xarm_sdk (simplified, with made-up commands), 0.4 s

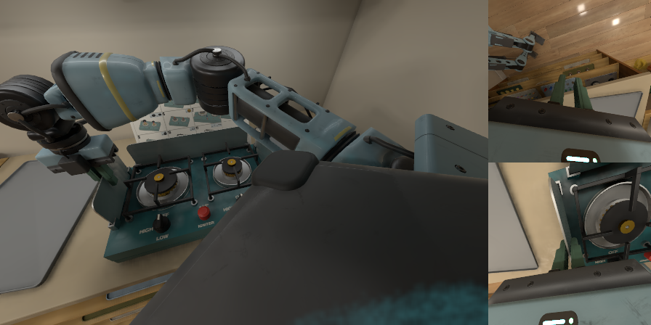R 573 -65 140, 0 -1 -100, -60 -80 0, 7. L 370 329 222, 0 0 -100, 92 38 0, 18. Base. Head -54 46. Camera 143 -65 472, 41 -56 -72, -80 -59 0
right.set_servo_cartesian([572.9, -64.6, 140.4, 179.9, -0.4, -37.0])
right.set_gripper_position(55)
left.set_servo_cartesian([369.6, 328.6, 222.1, 179.9, 0.0, 112.6])
left.set_gripper_position(136)
base.move(0.0, 0.0, 0.0)
head.move(-53.6, 46.0)

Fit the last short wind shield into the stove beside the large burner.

right.set_servo_cartesian([573.0, -64.7, 140.8, 179.9, -0.4, -37.1])
right.set_gripper_position(66)
base.move(0.1, 0.1, 0.0)
